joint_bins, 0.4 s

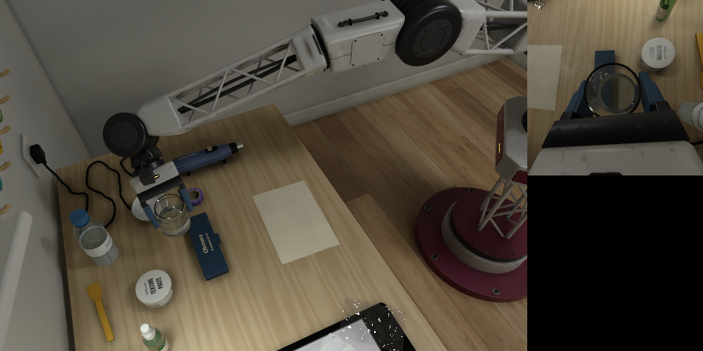R joints -36 59 12 36 45 90 65, 905 812 878, -60 43 -68, 59 81 0, 68. Camera 528 1169 1570, 26 -59 -77, -93 -37 -3

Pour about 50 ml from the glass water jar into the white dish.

139 158 107 94 101 140 137 156
